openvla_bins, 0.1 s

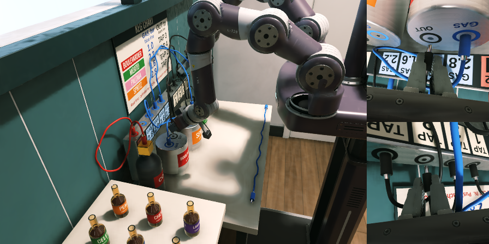R -15 -258 1316, -67 71 22, 27 51 -82, 14. L -37 20 1029, -49 32 81, -69 43 -59, 13. Base. Camera 740, -7 -84 -54

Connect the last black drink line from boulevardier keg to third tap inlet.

129 129 128 128 128 128 0 128 128 128 128 128 128 1 128 128 128
